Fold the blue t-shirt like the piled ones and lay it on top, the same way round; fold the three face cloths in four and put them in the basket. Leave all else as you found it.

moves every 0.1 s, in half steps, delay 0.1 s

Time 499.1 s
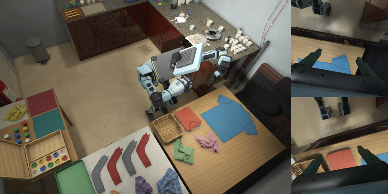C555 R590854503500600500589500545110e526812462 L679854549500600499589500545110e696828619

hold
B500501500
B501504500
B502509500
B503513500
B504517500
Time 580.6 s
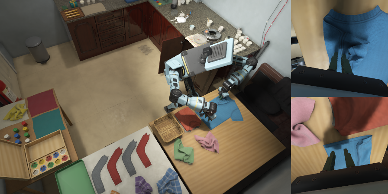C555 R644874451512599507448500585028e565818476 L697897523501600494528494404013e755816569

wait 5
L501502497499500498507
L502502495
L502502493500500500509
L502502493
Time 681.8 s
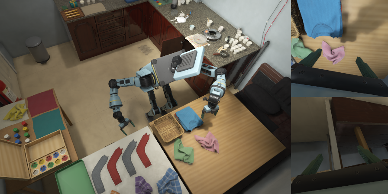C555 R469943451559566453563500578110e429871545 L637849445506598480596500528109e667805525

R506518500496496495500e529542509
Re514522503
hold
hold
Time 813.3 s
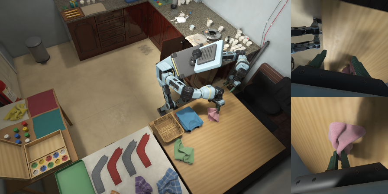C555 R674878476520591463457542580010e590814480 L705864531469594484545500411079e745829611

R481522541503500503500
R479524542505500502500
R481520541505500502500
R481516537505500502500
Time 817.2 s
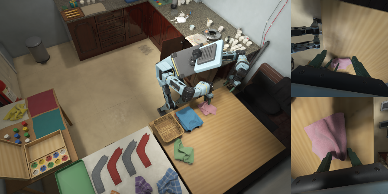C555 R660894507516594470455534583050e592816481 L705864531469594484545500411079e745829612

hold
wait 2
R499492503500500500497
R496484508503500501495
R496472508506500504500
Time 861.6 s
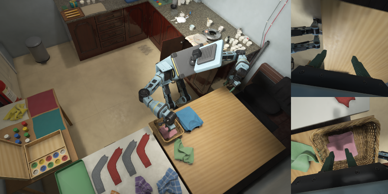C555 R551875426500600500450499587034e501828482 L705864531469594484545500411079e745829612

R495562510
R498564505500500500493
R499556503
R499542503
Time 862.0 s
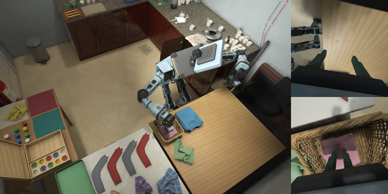C555 R550889428499600500451499587020e498832483 L705864531469594484545500411079e745829612

R500522500
R500506500
hold
hold
R500502500
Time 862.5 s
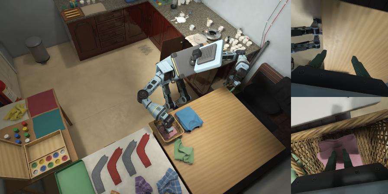C555 R550893428500600500451500587020e498834483 L705864531469594484545500411079e745829612

hold
R500504500
hold
hold
R500504500
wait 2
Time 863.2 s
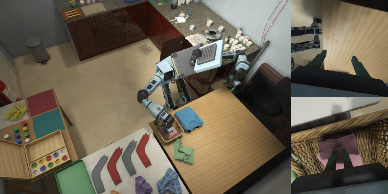C555 R550893428500600500451500587020e498834483 L705864531469594484545500411079e745829612

hold
R500504500
R500504500500500500505
R500504500
hold
R500504500
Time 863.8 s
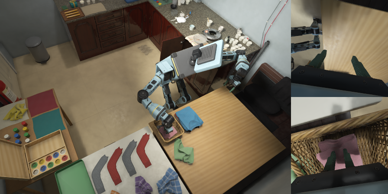C555 R550893428500600500451500587024e498834483 L705864531469594484545500411079e745829612

R500504500500500500506
hold
R500504500500500500505
hold
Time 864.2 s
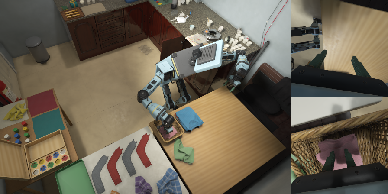C555 R550894428500600500451500587030e498834483 L705864531469594484545500411079e745829612

R500504500500500500505
hold
R498504501500500500506
hold
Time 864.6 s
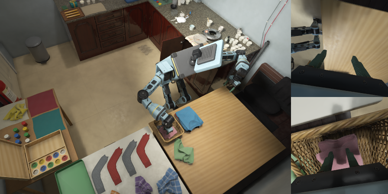C555 R550894428500600500451500587039e498834483 L705864531469594484545500411079e745829612

R500506500500500500505
hold
R499504498500500500506
hold
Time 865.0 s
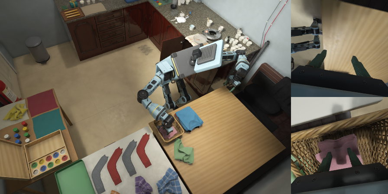C555 R550894428500600500451500587049e498834484 L705864531469594484545500411079e745829612

hold
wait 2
R500486500
R498470501
R498452501
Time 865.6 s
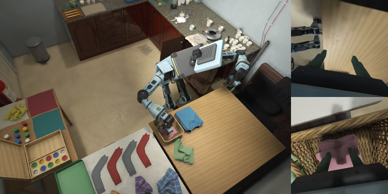C555 R550893428500600500451500587055e498834483 L705864531469594484545500411079e745829612

R502440499
R504434494502498499500
R507434485502496499500
R513436472500492500500
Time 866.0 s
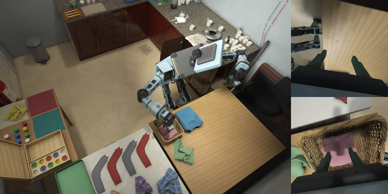C555 R550881428500600500451500587055e498831483 L705864531469594484545500411079e745829612

R519440463500492500500e540472475 Le500502500
R520452461500494500500
R516464467500496500500
R508480482
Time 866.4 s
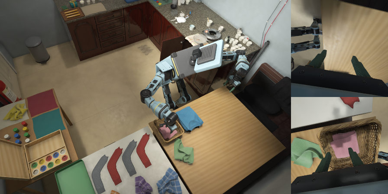C555 R554868420500600501446500584055e506826478 L705864531469594485545500411079e745829611

hold
hold
hold
R502500499500504500500
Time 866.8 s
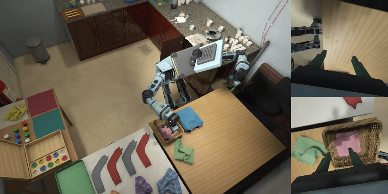C555 R555866418500600501446499584055e508825477 L705864531469594485545500411079e745829611

R503500497500508500500
R506498498499512498500
R508498497499516498497
R509498497499522498500
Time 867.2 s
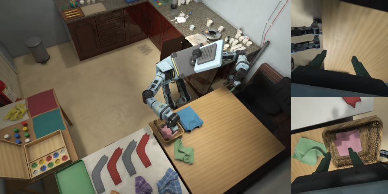C555 R556865418501600501450500587055e509825477 L705864531469594485545500411079e745829611

R511498496499526498500
R513496495501530497500
R514496493501532497500
R514498493501534496500
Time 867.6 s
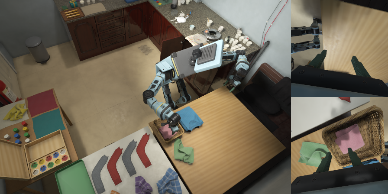C555 R558865417502600500468501595052e510825476 L705864531469594484545500411079e745829611

R514498493499536496500
R514498493499536496500e508492497
R516498490501536496497
R515498488501538496500
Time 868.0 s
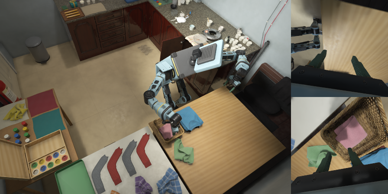C555 R561864415505600499494502600052e512824475 L705864531469594485545500411079e745830611

R515498488501538496500
R515500488501536497500
R515500488499536498500
R515500488499538496500
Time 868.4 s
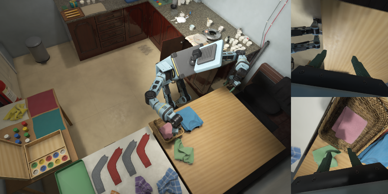C555 R564864413507600497522501598049e515824474 L705864531469594484545500411079e745830611

R514500486501538496500
R514502486499536496500
R514502486497536497500e508496497
R514504486497536497497e508496497
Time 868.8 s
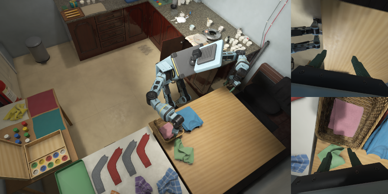C555 R568864410509599494548501588049e517824473 L705864531469594484545500411079e745830611

R515508484497536499500e515494495
R515514482497538499500
R515514482497538497500
R514518480497536497500
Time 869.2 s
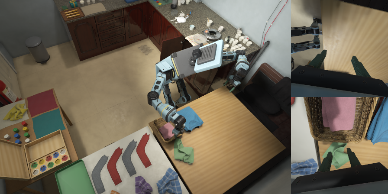C555 R571866406508599489571502571046e520824472 L705864531469594485545500411079e745830611

R514520480497536497500
R516522479497536497500
R516522479497536499497
R516524479497536499500
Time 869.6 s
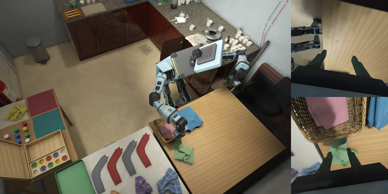C555 R574870402507599485587501549046e523825470 L705864531469594485545500411079e745830611

R514524480495534498500
R512524481497532497500
R510522481497528499500
R510518486497522499500
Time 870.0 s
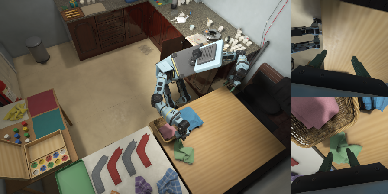C555 R577875398504598481597501525043e528827469 L705864531469594484545500411079e745830611

R509514488497518499500
R507512489498514501500
R504508492500510500500
R503504497
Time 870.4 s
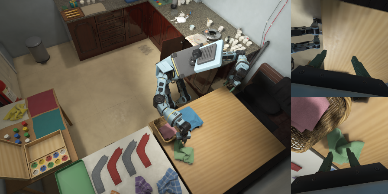C555 R579878395502598479599501510043e532829468 L705864531469594484545500411079e745830611

R502500499499502498500
R500500500
hold
R500502500500500500487
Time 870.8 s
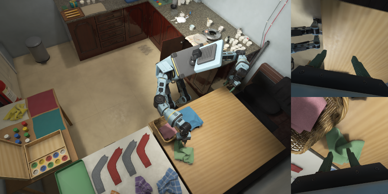C555 R579879394502598479600500508043e532829468 L705864531469594484545500411079e745830611

R497506499
R492512496e499500498
R490520495501500502500e500500500
R490526495
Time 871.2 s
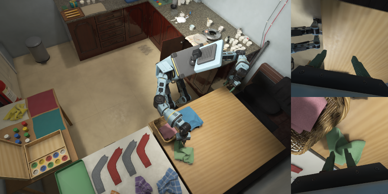C555 R578880394502598479600500508030e532829468 L705864531469594485545500411079e745830611

R492528496
R494530496
R499530496
R501530497
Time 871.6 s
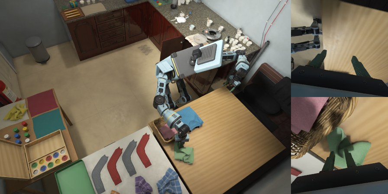C555 R577886393501598479600501508030e532832468 L705864531469594484545500411079e745830611

R502524499
R502520499
hold
hold
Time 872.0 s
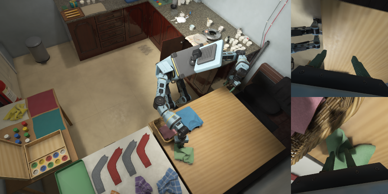C555 R577892393501598479600501508030e533834467 L705864531469594484545500411079e745830611

R500500500
hold
R500500500500500500470
R500500500
hold
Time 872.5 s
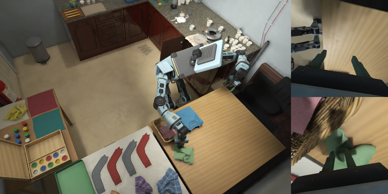C555 R577892393501598479600501508028e533834467 L705864531469594484545500411079e745830611

hold
hold
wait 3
R500492500
R501480497
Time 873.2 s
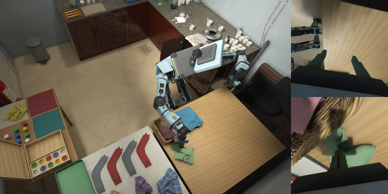C555 R577892393501598479600501508003e533834467 L705864531469594484545500411079e745830611

R505468496499498498500
R507458495
R507448495498498501500
R509440497498498501500
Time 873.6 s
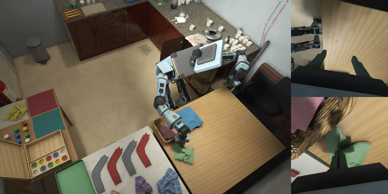C555 R578886392502598479600500509003e533832467 L705864531469594485545500411079e745830611

R512432498496498499500e507462502
R513428500497496499500
R514426503497494499500
R515428505500492500500
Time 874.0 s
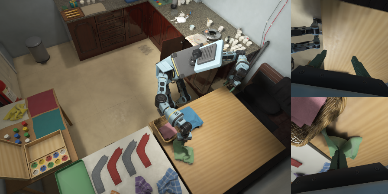C555 R580871391503597477599500511003e535825468 L705864531469594484545500411079e745829611

R516428509500488500500
R521426510500488500500
R523428511500488500500
R526430514500488500500
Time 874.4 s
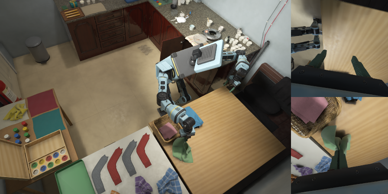C555 R584856393505597477598499518003e539819468 L705864531469594485545500411079e745829611

R528432513500488500500
R529436515500486500500
R532440518501482502500
R533442520501478502500e538464510
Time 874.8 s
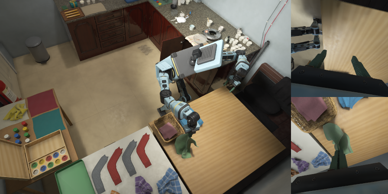C555 R590841396507597477596499527002e545812469 L705864531469594485545500411079e745829611

R537444525503476501500e539462513
R536446529503476503500
R540448534503474503500
R542452538504474501500
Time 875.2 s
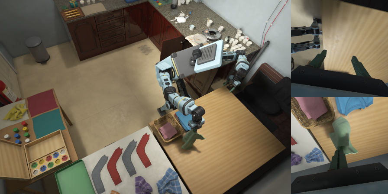C555 R597828401509598480590500543002e554804472 L705864531469594485545500411079e745830611

R542456540504476501500
R540460539503478501500
R536466534503482501500
R530474530503484501500
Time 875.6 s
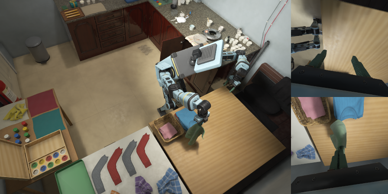C555 R606819410511598485581500558002e561799475 L705864531469594485545500411079e745830611

R523482523503488501500
R516488515501492502500
R509494507
R503498503500498500500
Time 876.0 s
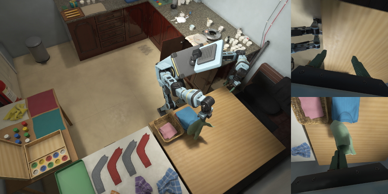C555 R611814415512598487576500565002e566797477 L705864531469594485545500411079e745830611

hold
hold
hold
hold
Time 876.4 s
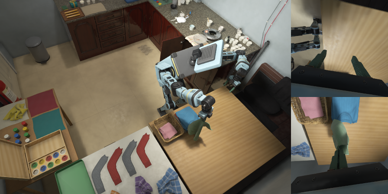C555 R612814415512598487575500566002e566797477 L705864531469594485545500411079e745830611

hold
hold
hold
R506500504500504500500
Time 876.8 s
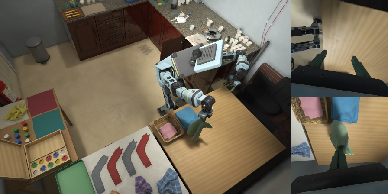C555 R612814415512598487575500566002e566797477 L705864531469594484545500411079e745830611

R514500510502508499500
R523500515503514501500
R531500521503520501500
R537502525503524501500
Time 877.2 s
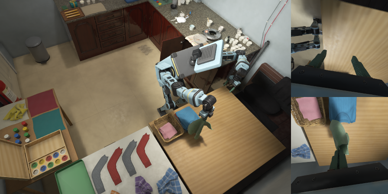C555 R615814417511599487579499561002e568797478 L705864531469594485545500411079e745830611

R542502527503528501500
R548504532505532502500
R551504535505536502500
R551504535505538502500
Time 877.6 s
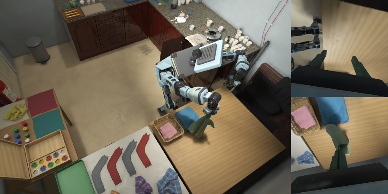C555 R624814423507599488590499543002e574797480 L705864531469594485545500411079e745830611

R547504534505538502500
R546506532505538502500
R545506530503538503500
R543506529503538501500
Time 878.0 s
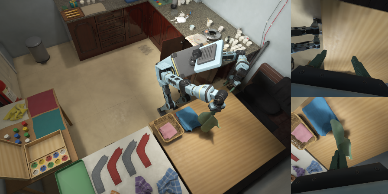C555 R634815431503599490599499516002e584797485 L705864531469594485545500411079e745830611

R540506528503538501500
R537508527503538497500
R540506528501538496500e522502513
R535506526500538494500e497498497
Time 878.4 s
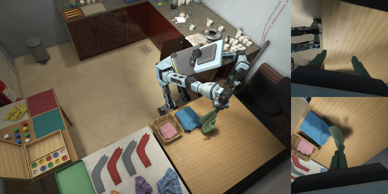C555 R643817437500600491599499487002e597797492 L705864531469594485545500411079e745830611

R534508524500536494500e493498494
R532508524502536493500
R534508524502538493500
R532512523502538493500
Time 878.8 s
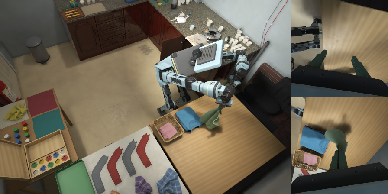C555 R651818443503600491592494461002e596797492 L705864531469594484545500411079e745830611

R532510523500538494500
R528510519500538494500
R527510522500536494500
R524510519500534494500
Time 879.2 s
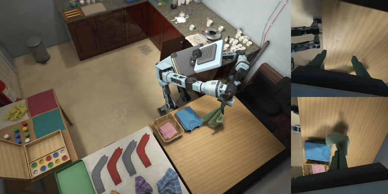C555 R657821447505599490577490437002e596798491 L705864531469594485545500411079e745830611

R521510516501532496500
R517510513501528496500
R514508510501522496500
R508504505501516497500
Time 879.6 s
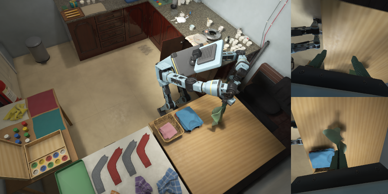C555 R662823451507599489560487421002e596799491 L705864531469594484545500411079e745830611

R506502504501512497500
R503502503
hold
hold
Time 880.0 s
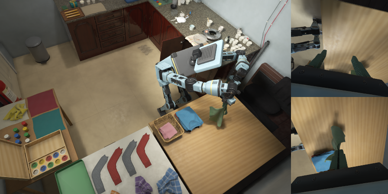C555 R664824452508599488552486416002e596799491 L705864531469594484545500411079e745830611

hold
hold
hold
B500503500
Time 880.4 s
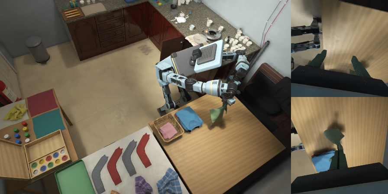C555 R664824452508599489552486416002e596799490 L705864531469594484545500411079e745830611

B500510500
B501517500
B501524500
B501529500
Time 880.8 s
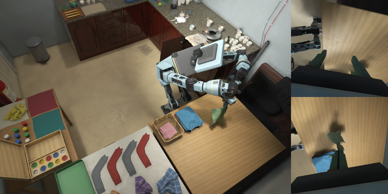C555 R667824454508599489552486416002e599799492 L708864532470594485545500411079e748830613

B501532501
B502533501
B502532500
R500500500 B501530500
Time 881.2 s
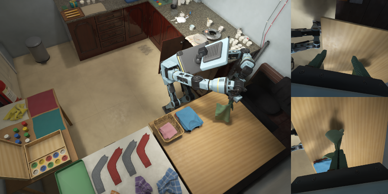C555 R680824459508599489552486416002e612799497 L721864538469594484545500411079e761830619

B501526500
B501520500
B501514500
R497500497500502500500 B500507500
